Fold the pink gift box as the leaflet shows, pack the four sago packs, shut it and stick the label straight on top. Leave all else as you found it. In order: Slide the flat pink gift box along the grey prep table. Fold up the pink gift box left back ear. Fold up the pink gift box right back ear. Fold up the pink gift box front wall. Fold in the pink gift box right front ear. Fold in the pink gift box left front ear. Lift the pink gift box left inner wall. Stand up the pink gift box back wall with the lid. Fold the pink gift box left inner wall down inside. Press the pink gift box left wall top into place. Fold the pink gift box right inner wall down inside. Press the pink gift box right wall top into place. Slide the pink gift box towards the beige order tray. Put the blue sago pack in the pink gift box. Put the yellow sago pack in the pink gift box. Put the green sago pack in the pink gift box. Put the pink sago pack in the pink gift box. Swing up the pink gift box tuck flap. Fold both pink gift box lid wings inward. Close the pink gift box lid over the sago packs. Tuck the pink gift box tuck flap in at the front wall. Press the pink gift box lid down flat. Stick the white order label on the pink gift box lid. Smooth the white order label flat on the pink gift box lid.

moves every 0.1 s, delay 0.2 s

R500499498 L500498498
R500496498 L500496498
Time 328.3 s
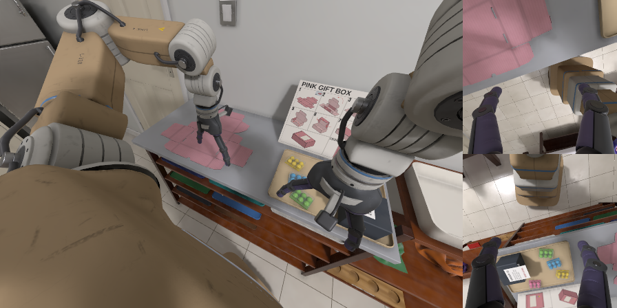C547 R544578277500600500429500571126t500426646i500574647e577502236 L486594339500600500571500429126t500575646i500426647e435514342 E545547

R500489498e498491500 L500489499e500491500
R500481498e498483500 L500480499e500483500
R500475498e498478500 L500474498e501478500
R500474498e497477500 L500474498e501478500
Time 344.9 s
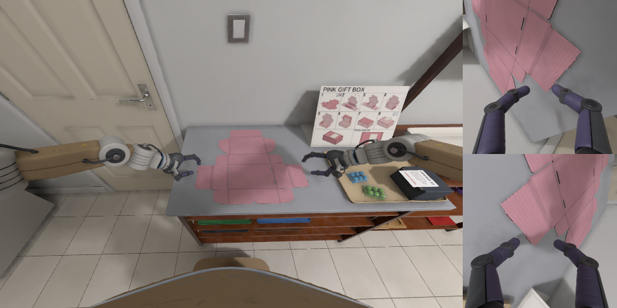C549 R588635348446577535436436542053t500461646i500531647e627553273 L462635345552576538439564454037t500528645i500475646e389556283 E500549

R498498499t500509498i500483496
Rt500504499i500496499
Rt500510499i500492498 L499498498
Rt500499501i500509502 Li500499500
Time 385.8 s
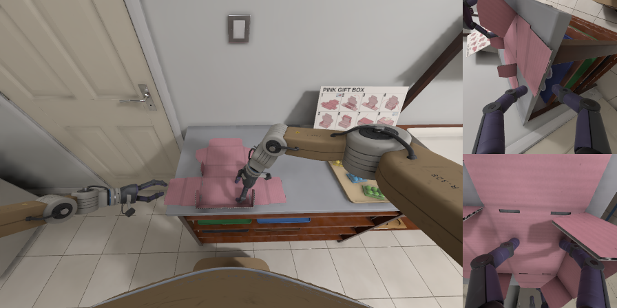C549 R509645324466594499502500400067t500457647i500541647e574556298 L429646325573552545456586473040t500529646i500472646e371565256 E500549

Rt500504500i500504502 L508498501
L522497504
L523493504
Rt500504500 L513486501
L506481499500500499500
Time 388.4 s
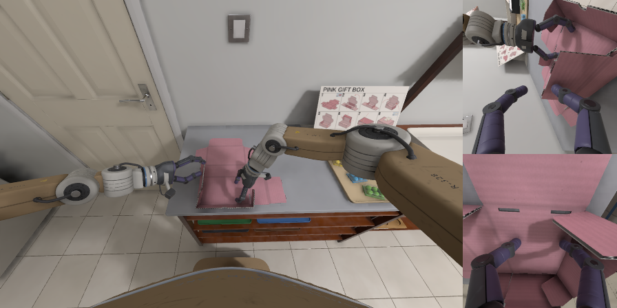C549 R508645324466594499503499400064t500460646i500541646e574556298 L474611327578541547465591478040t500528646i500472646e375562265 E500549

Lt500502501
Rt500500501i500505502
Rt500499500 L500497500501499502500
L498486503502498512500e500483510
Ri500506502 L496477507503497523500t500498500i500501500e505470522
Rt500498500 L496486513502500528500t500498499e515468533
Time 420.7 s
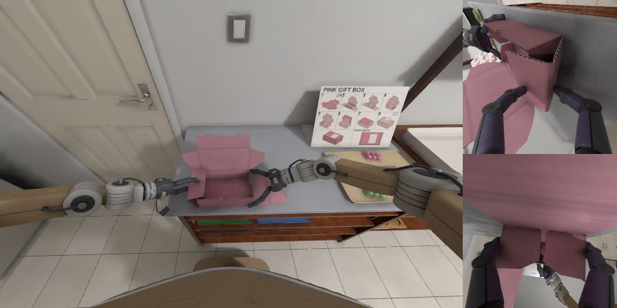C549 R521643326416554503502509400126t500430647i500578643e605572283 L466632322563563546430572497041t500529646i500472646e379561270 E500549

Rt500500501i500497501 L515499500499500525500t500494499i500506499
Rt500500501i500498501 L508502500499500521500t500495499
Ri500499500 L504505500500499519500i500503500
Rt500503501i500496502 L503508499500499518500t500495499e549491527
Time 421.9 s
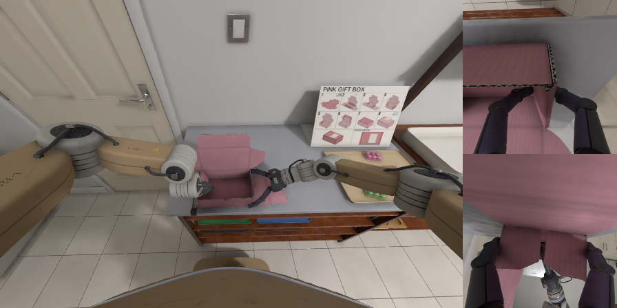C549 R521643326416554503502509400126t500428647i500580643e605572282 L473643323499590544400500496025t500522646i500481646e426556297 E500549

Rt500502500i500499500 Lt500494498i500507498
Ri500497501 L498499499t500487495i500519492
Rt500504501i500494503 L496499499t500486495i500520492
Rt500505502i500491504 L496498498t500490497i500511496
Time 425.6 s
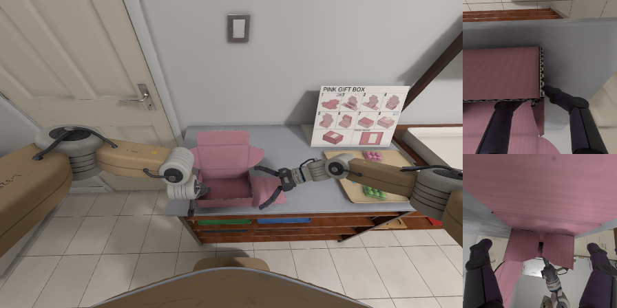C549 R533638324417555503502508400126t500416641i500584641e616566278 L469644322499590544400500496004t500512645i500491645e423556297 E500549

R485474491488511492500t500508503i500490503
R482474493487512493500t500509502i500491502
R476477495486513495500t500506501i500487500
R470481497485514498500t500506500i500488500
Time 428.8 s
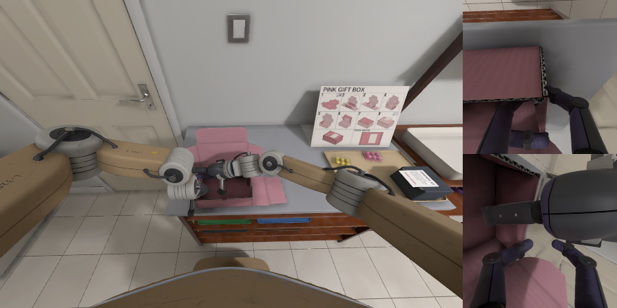C549 R467625329413547515451417473031t500480644i500528647e573579287 L470644322499590544400500496003t500512645i500492644e423557297 E500549

Rt500477504 L500498499t500488495i500513494
Rt500476504 Lt500490495i500511495
Rt500475504 Lt500491496i500510496
Rt500474503 Lt500492496i500508496
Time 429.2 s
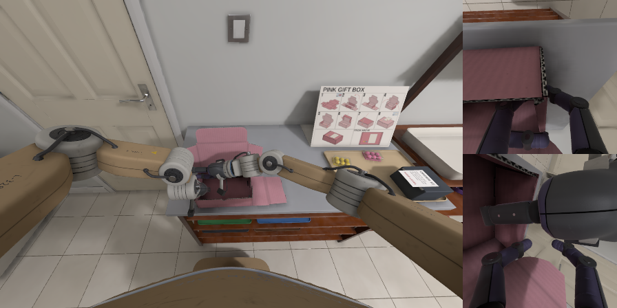C549 R467624329413546515451417473034t500478644i500528647e573579287 L469644323499590544400500496004t500512646i500491645e423557297 E500549

Rt500473503 Lt500492497i500508497
Rt500472503 Lt500493497i500507497
Rt500471502
R502510498t500470502 Li500506497
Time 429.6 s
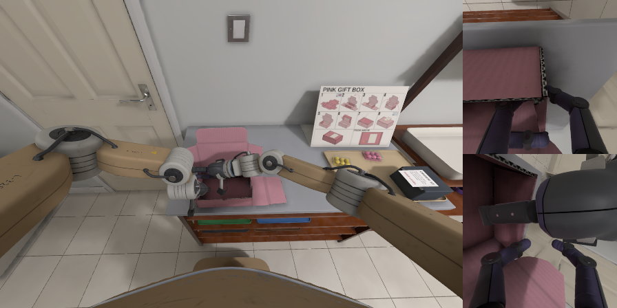C549 R467624329413546515451417473035t500476645i500528647e573579287 L469644323499590544400500496005t500512646i500491645e423557297 E500549

R502512498t500469502
R502514499t500469502 Lt500494497
R502516499t500468502
R503517498t500467502 Li500506498
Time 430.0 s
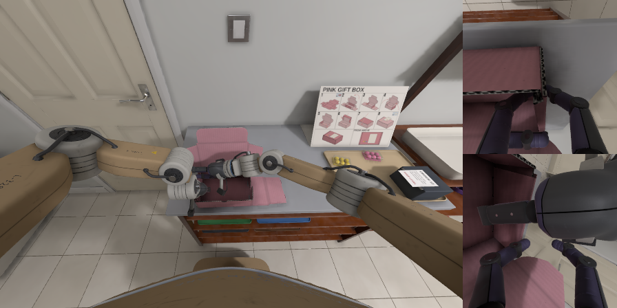C549 R467624329412546515452417473035t500476644i500528647e572579287 L469644323499590544400500496005t500512646i500491645e423557298 E500549

Rt500465503
Rt500464503
Rt500462503
Rt500461503
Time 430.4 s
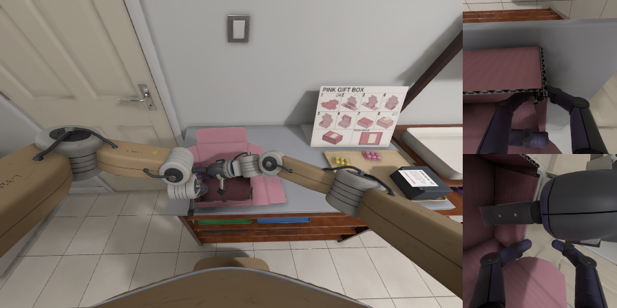C549 R467625329412546515452417472033t500478643i500528647e572579287 L469644323499590544400500496005t500513645i500491645e423557298 E500549

R502516498t500460503
R502520498t500459503
R503522498
Rt500456503
Rt500453503
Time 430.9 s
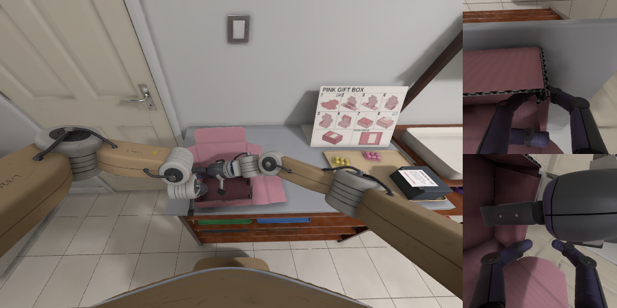C549 R467626330412545515452417472030t500482642i500528647e572580287 L469644323499590544400500496005t500513646i500491645e423557298 E500549

Rt500452503
hold
R504520497 Lt500493498
R506521497
R506522497
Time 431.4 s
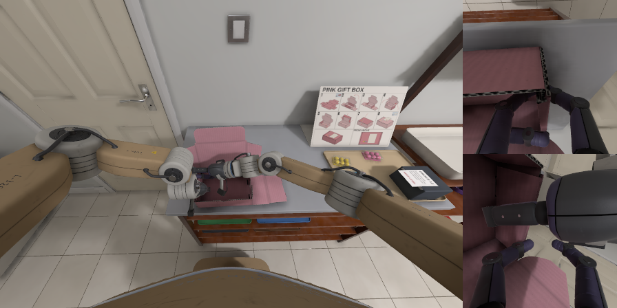C549 R467626330412545515452417472030t500482642i500528647e572580287 L469644323499590544400500496005t500513646i500491645e423557298 E500549

Rt500451503 Li500506497
L500499500
Rt500450503
hold
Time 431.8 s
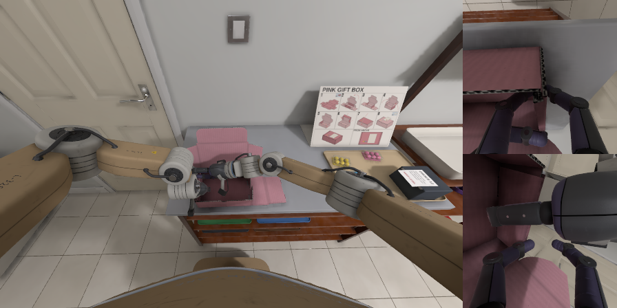C549 R467626330412545515452417472028t500483642i500528647e572580287 L469644323499590544400500496006t500513646i500491646e423557298 E500549

Lt500497499i500503499
Lt500499500i500500501
Lt500502500i500498500
Lt500504500i500496500
Lt500505499i500494499
Lt500505499i500494500
Lt500502500i500495501
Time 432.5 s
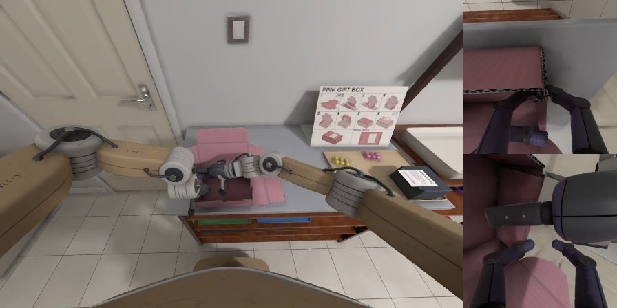C549 R467626330412545515453417472028t500483642i500528647e572580287 L470644323499590544400500496015t500518646i500486645e423557298 E500549

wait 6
L499500500
hold
hold
hold
R502508496
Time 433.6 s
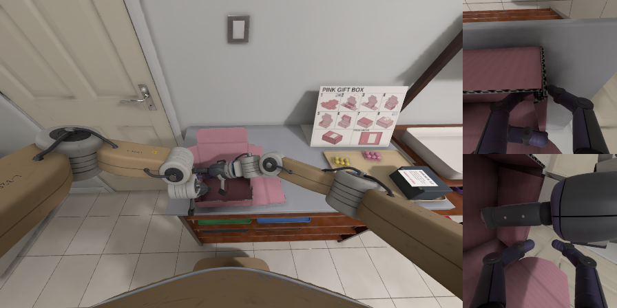C549 R467626330412545515453417472028t500483642i500528647e572580287 L469644323499590544400500496020t500519646i500482647e423557298 E500549

R501496496
R505485497
R512480498t500462499
R510487496t500476498
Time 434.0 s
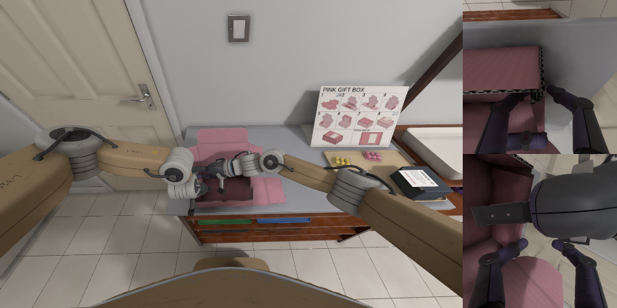C549 R469619328413547515451417473058t500454648i500528647e575578288 L470644323499590544400501496024t500519646i500478648e423557297 E500549

Rt500490499
R502500498t500499500 Li500506499
Rt500505500 Li500506498
Rt500509500 Li500507498
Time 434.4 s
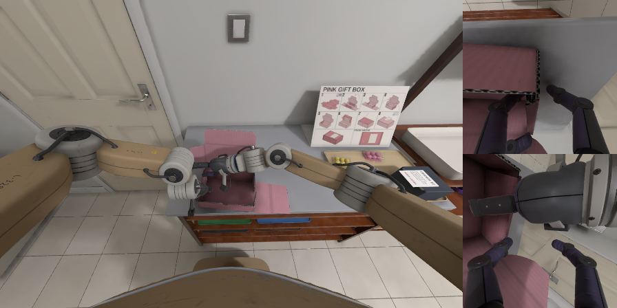C549 R470617328413547514451417473066t500446647i500528647e578577288 L470644322499590544400501496025t500519646i500478648e423557297 E500549

Rt500514500 Li500506498
Rt500519500 Li500501500
Rt500516499 Li500499501
hold
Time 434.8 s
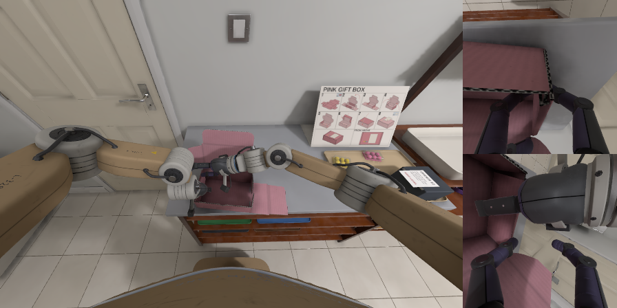C549 R470618328413547514451417474051t500461647i500528647e578577288 L470644322499590544400500496019t500519646i500484646e423557297 E500549

R502498498501500500500t500499499i500505500 Lt500501500i500498500
R516492493507499496500t500494500i500508500 L501496499499503500500i500498500
R534485486515496491500t500498500i500504500 L501493499498506500500t500502500i500497500
R545483482519493488500t500490500i500512500e544482501 L502489500498507500500i500498500
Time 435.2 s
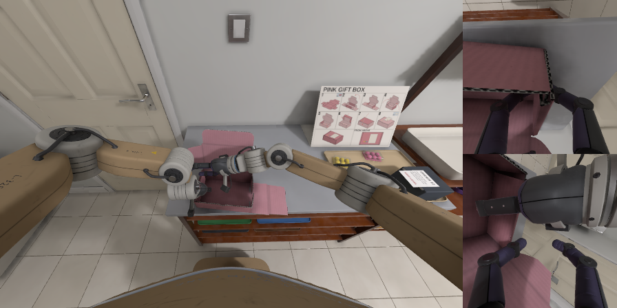C549 R475615326415550517448422467051t500465646i500533647e581577287 L470644322500591543400500499022t500520646i500481647e423556297 E500549

R548488481520491488500t500497500i500504500e544480498 L502487500498506500500i500498500
R549496483519488488500t500486500i500514500 L501486499497505500500t500501500
R549505485518484488500t500497500i500503500 L500485499496504501500
R548510486517483489500t500486500i500514500 L499485499496502501500
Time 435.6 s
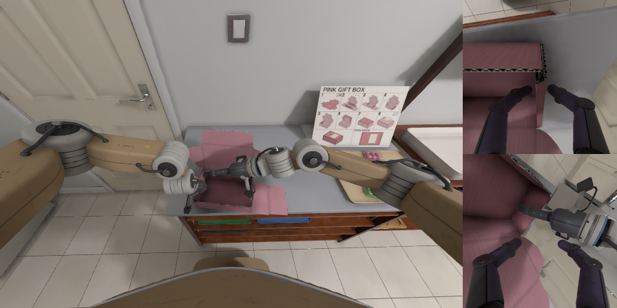C549 R496612319422559521443446438070t500456646i500543647e601570286 L470638323503592539400500508026t500521646i500479647e420552297 E500549

R548511486516483489500t500495500i500504500 L500485499496501500500e501483503
R549512487517482488500t500485500i500515500 L500485499496500500500e502482503
R546512488516482489500t500493500i500504500 L500484499496500500500e503483502
R539515491515484494500t500487499i500514499 L499484499496500500500e502479502
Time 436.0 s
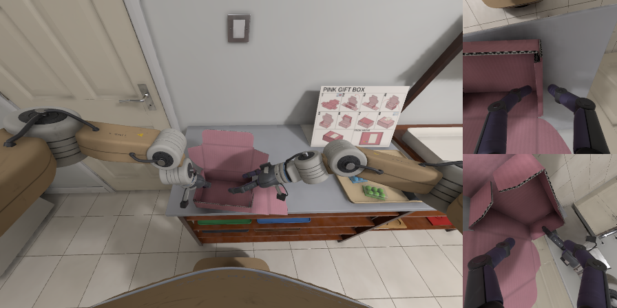C549 R515617314427566518453471417087t500447647i500551647e616564279 L470633322503594534400500510026t500522646i500479647e419545299 E500549

R531519496515485498500t500492500i500507500 L499485499496500501500e505478502
R523522500514487501500t500490499i500514499e507501491 L501486499496500499500e502484501
R517524503513488504500t500489499i500507499e506509487 L503488500495500497500t500499500i500501500
R513523505512489506500t500492500i500510500 L505491500495500495500
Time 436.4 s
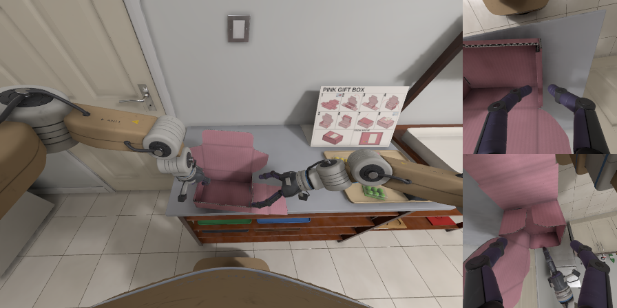C549 R530627313425564516475495403116t500433646i500566647e625562271 L470626322504596527400502510026t500522646i500479647e420537299 E500549

R509525505511489507500t500494499i500501500 L506494500495500494500
R497527508509492506500t500494498i500510497 L507496500496500494500
R482527513506495503500t500483490i500520489 L507496500496500494500
R476518510t500482489i500522488 L504497499497501495500
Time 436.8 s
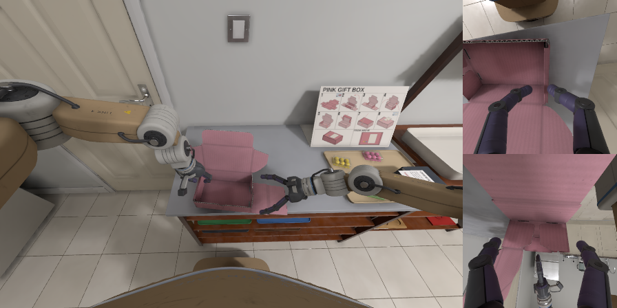C549 R531639316417555513489508401126t500423644i500574646e622570269 L474624323512597521401510509024t500521646i500480647e417536299 E500549

R476506505501500500500t500486490
R478500501i500507495
R479499500t500498498
R485498500t500501500 L499499499
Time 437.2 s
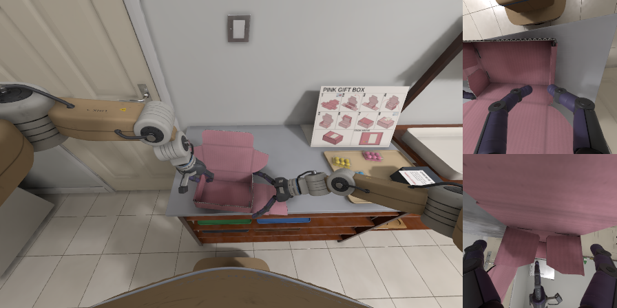C549 R521643319417554513490509401126t500406633i500592635e614575274 L475624323516597519401514510024t500521646i500480647e416537298 E500549

hold
hold
hold
hold
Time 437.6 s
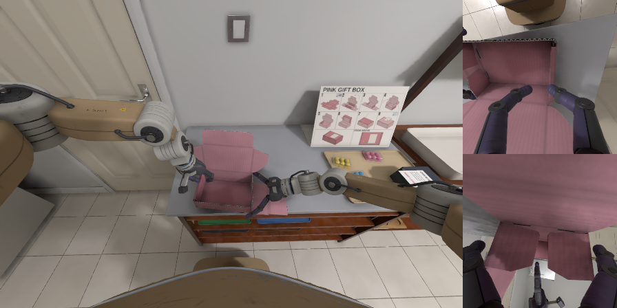C549 R519642319417554513490509401126t500407633i500593634e612576275 L475624323516597519401514510024t500521646i500480647e416537298 E500549

hold
L500498498
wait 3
Ri500499500 L500506499
R499499498t500504503i500492505 L500514500
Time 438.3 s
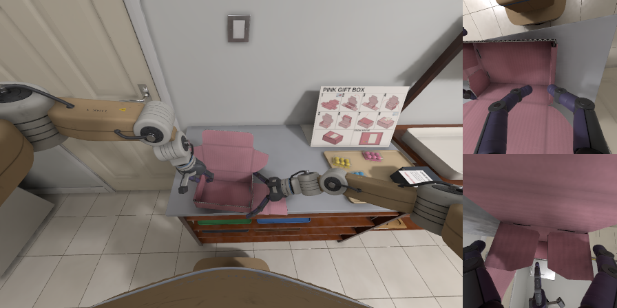C549 R519642319417554513490509401126t500407633i500593634e612576275 L475624323516597519401514510024t500521646i500480647e416536298 E500549

Ri500496503 L500514500
Rt500504503i500496503 L500510499
Rt500503503i500498502 L501509498
Rt500501501i500496503 Lt500503502
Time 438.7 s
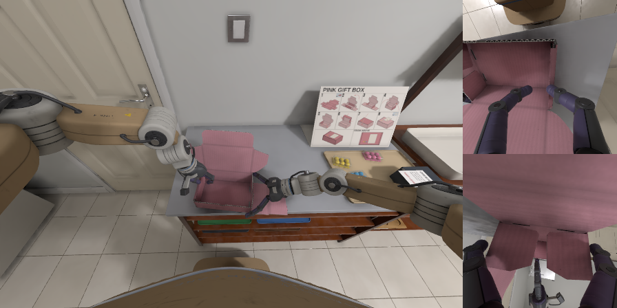C549 R519643319417554514490509401126t500411636i500588638e612576275 L475628324515597519401513510022t500518644i500480647e417539299 E500549

Rt500509505i500483508
Rt500503502i500495503 Lt500505503
Rt500503503i500501500
Rt500502501i500494503 Lt500506503
